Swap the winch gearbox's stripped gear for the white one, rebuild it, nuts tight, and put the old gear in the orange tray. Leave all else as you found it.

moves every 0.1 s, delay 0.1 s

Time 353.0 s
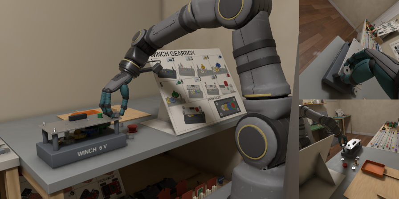C512 R475546434500600500420500440018t513523605i520554606m505554606e546482394

R501500500500557500500t500504499i499497499m500498499
R501500500500570500500t501511497i499495499m500496498
R502500501500573500500t502517495i499492497m500493496
R501499501500570501500m500492496
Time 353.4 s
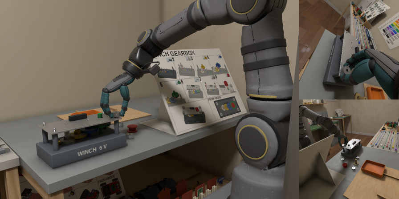C512 R475547433501600500401501484016t512524604i520553605m505553606e551479385

R501499501500565501500i498492497m499491496
R500499500501562501500t502513496i498491497
R500499500501560501500e493502476
R500499500501560501500
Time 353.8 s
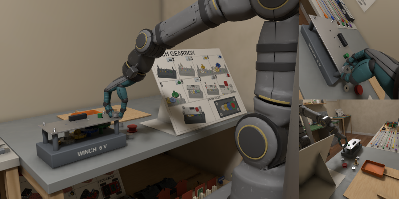C512 R476547433501600499421502561015t513526604i521554605m505553605e556479372

R500500500501563500500
R500500500501567499500
R500499501502572500500
R500498502503574501500
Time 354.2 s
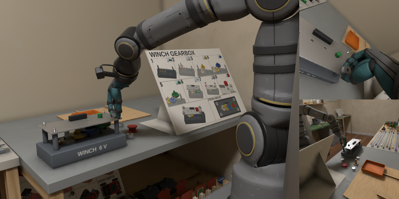C512 R476547433501600498468503595014t512526604i521553605m504553605e552479372

R500498502503567501500
R500498502503554500500t502511497i498492498m500494498
R500499502502519500500t501505499i499497499m500498499
R500498501501479500500t500501500i500501500m500501500
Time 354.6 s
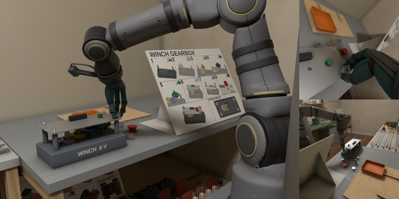C512 R476547433500600499545501589015t512525604i521553605m504552605e542484398

R501499500500447500500t501500500i501502500m500502500
R501501500500432499500t501500499i501503500m500502500
R501502500501429499500t500499499i500503500m500502500
R500500502502430501500t500497500i500504500m500504500
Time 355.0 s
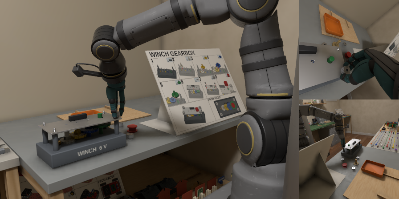C512 R476547433501600498495502600018t513524604i522556605m504555605e550479376

R499498503502433503500
R499498503501437503500t500498500
R498498502501439502500i501502500
R497499501501439501500i500501500
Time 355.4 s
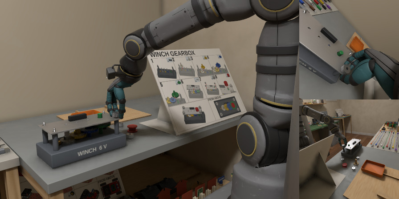C512 R477547433501600499436502577024t512522604i521559605m503558605e555479369

R499500502500438501500t500499500i499500500m501501500
R499500502500435501500
R498500501499431502500t500499501
R498500501499427502500t500503501i499496500m501495500
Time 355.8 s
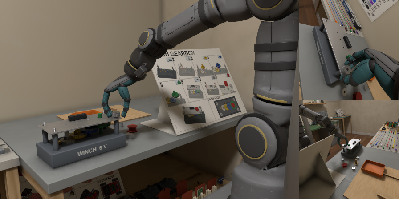C512 R476547433502600500401502511026t512521604i521560605m505559605e553479381

R499500500499424502500t500504500
R500500501499436501500t500505500i499496500m500495500
R501500501499458501500t500505500i500496500m500494500
Rt500499500i500496500m500499500
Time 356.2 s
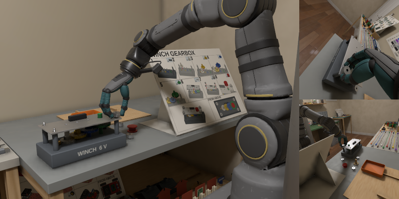C512 R475547433500600501417501445019t512524605i520556605m506555606e546481393

R501500500t500503499i500499500m500498499
Rt501509497i499497499m500496498
Rt501515495i499494498m499492496
R501500500500502499500t502516495i499493498m499491496
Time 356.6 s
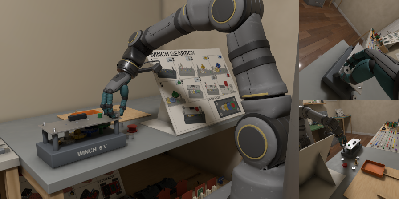C512 R476547433499600500428500431016t513525604i520555605m505554606e544483397

R500500500500511499500
R500499500500524500500i499493498
R500499500500543500500t501510497i499495499m500494498
R500499500500559500500
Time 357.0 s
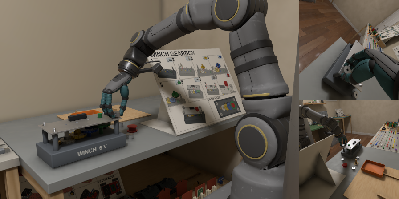C512 R476547434500600500418500442015t513526604i520554605m505553605e545482395

R500499500500570500500t501511497
R501500500500573500500t501513496i499494498m500494497
R501499500500570501500t502515495m500493497
R500499500501564501500t502516495i499493498m500492497
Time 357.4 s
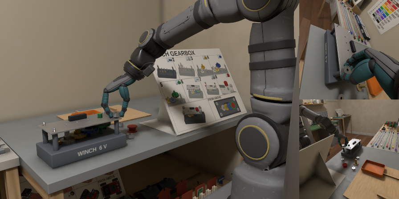C512 R476547433502600499401502513015t512526604i520554605m505553605e553479381

R500499501501559501500t502515495e503501470
R499499500501557501500
R499500501501558500500
R499500500501561500500
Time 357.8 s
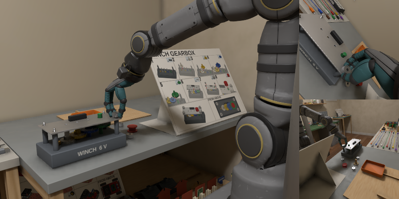C512 R476547433501600498436502576015t512527604i520554605m505553605e555479370

R499501501501566499500
R500500501501571500500
R500499502502574500500
R500499503503569500500
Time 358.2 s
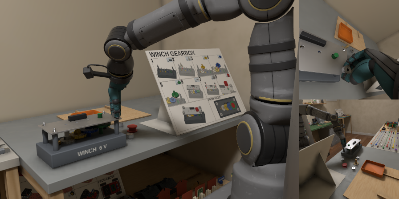C512 R476547433501600497494503600014t512527604i520554605m505553605e551479376

R500499503503558499500t502513496
R500499502502527499500t501507499i499496499m500496499
R501499502501489499500t500501500i500501500m500501500
R501499501500457500500t501500500i500502500m500502500
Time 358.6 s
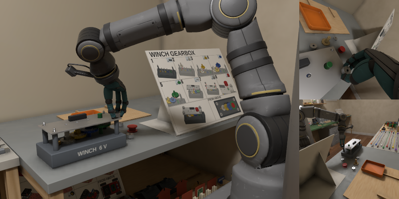C512 R475547433499600500543500590016t511525605i520554605m505553606e543483397

R501500500499439499500t501500499i500503500m500502500
R501501500500433499500t500499499i500503500m500502500
R501501501501431500500t500498500i500504500m500503500
R500499503501432501500t500497500i501504500m500504500
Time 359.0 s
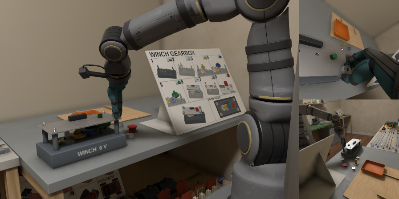C512 R476547433501600498486502599020t512524604i520557605m505556606e550479380

R499498503502435502500m500502500
R498498503502437502500e521498514
R497498501501438502500i501502501
R496499500500438501500i500499500m502501499
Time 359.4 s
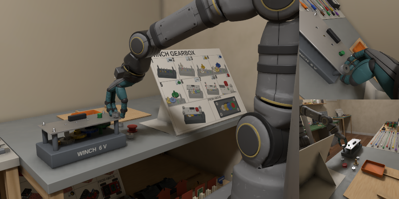C512 R476546433501600500419501559026t512521604i521561605m504559606e557479372

R499500502500436501500t500499500
R499500502500433501500t501501501i499497500m501497500
R499499501500430502500t501503500i499495500m501496500
R499499501499434502500t501504500m500496500
